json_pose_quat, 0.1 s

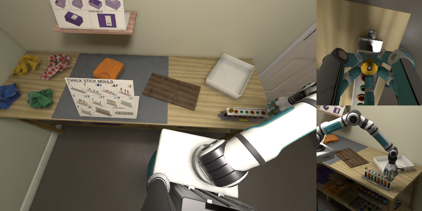R 483 -467 113, 0 0 -100, -82 58 0, 31, tips 0 -24 147, 22 -7 147, 13 19 147, -14 19 147, -22 -7 146. Base. Head 12 64. Camera 3 196 895, 43 9 -90, 21 -98 0
{"arm": {"position": [0.483, -0.467, 0.113], "rotation": [0.002, -0.460, 0.888, 0.000], "gripper": 0.031, "thumb": [0.000, -0.024, 0.147], "index": [0.022, -0.007, 0.147], "middle": [0.013, 0.019, 0.147], "ring": [-0.014, 0.019, 0.147], "little": [-0.022, -0.007, 0.146]}, "base": [0.000, 0.000, 0.000], "head": [0.208, 1.118]}

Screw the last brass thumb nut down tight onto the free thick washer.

{"arm": {"position": [0.482, -0.467, 0.114], "rotation": [0.002, -0.575, 0.818, 0.001], "gripper": 0.038, "thumb": [0.000, -0.027, 0.147], "index": [0.026, -0.008, 0.146], "middle": [0.016, 0.022, 0.146], "ring": [-0.016, 0.021, 0.147], "little": [-0.025, -0.008, 0.147]}, "head": [0.207, 1.118]}
